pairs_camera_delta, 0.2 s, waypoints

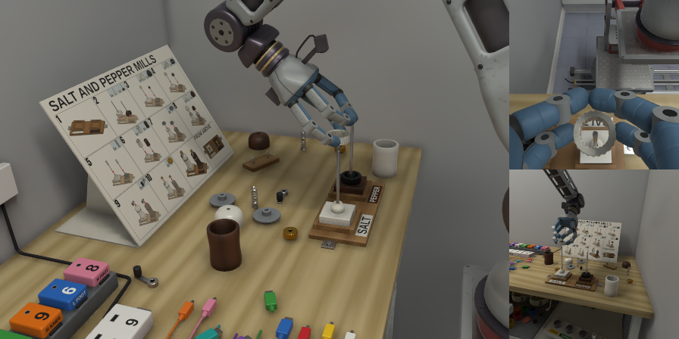R 149 -72 877, 73 68 6, -33 43 -84, 0, tips 19 -11 142, 18 3 139, -18 25 146, -18 -24 146. Base. Camera 1376, -6 -90 -44

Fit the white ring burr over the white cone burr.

position x=+3 y=+40 z=+19 rotation rx=+0.1 ry=+1.0 rz=+0.7 thumb thumb_x=+0 thumb_y=+1 thumb_z=-1 index index_x=+0 index_y=-1 index_z=-1 middle middle_x=+0 middle_y=-24 middle_z=-9 ring ring_x=+0 ring_y=+25 ring_z=-9 | base forward=+0 left=+0 turn_left=+0.0
